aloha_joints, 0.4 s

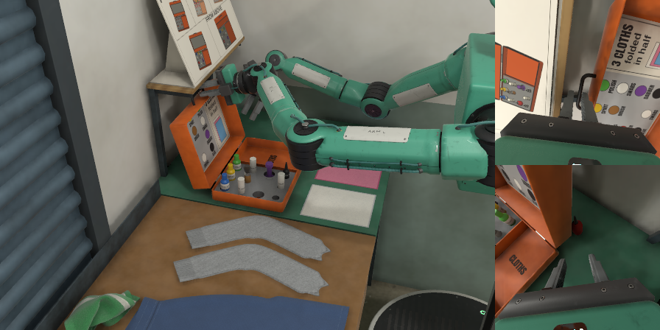R joints 49 20 -8 58 48 -85 -51, 807 -331 91, 37 44 -82, 76 -64 0, 45. L joints 80 -1 -82 59 8 -61 -12, 870 -94 287, 95 -1 -30, -30 1 -95, 15. Torso joints 630. Base. Camera 251 1264 999, 28 -78 -55, -95 -32 -3
[1.404, -0.026, -1.438, 1.035, 0.147, -1.073, -0.210, 0.14, 0.858, 0.352, -0.135, 1.015, 0.832, -1.484, -0.898, 0.41, 0.630, 0.000, 0.000, 0.000]

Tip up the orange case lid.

[1.403, -0.045, -1.436, 0.980, 0.145, -1.036, -0.216, 0.14, 0.858, 0.352, -0.135, 1.014, 0.831, -1.484, -0.899, 0.41, 0.630, 0.000, 0.000, 0.000]
